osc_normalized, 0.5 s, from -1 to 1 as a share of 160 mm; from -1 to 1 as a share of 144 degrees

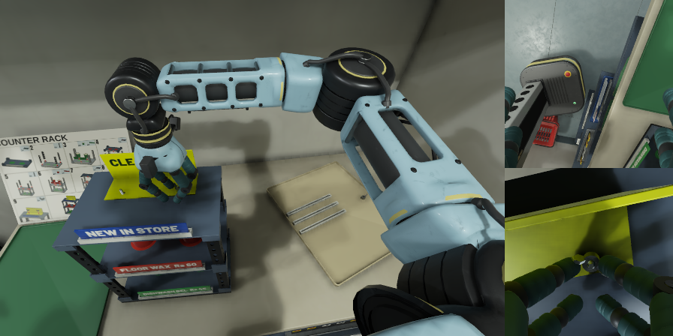R 476 -70 1206, 0 0 -100, -62 -78 0, 13, tips 17 -14 131, 19 15 131, -19 13 131, -19 -13 131. L 332 402 1121, -1 -9 -100, 99 -17 0, 112, tips 19 66 131, 19 -66 131, -19 -66 131, -19 66 131. Base. Head -32 44. Camera 123 -42 1576, 61 -38 -70, -53 -85 0

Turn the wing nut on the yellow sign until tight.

[-0.025, -0.045, 0.039, 0.002, 0.002, 0.159, 0.70, -0.003, -0.019, 0.002, 0.000, 0.020, 0.001, 0.000, 0.018, 0.006, 0.000, -0.019, 0.001, 0.000, 0.000, 0.000, 0.000, 0.000, 0.000, -1.00, 0.000, 0.000, 0.000, 0.000, 0.000, 0.000, 0.000, 0.000, 0.000, 0.000, 0.000, 0.000, 0.000, 0.000, 0.000, 0.000, 0.000]
